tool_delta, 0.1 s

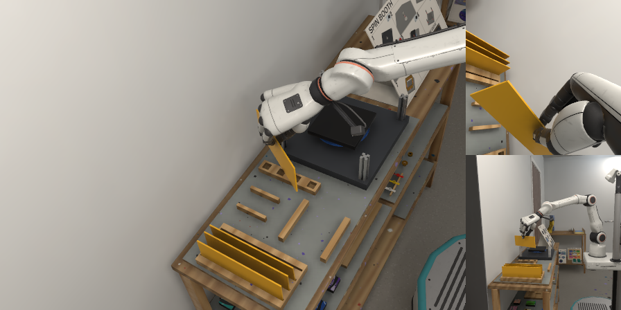R -29 918 866, -24 90 37, -95 -13 -29, 0, tips 21 58 176, 24 77 178, 9 64 90, -14 60 80, -31 59 73. Base. Camera 1159, -11 74 67, 99 15 0

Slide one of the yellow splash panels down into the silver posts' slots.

R464472515509498517500t502516494i502484494m500500500r499500500l501500500 B500500500
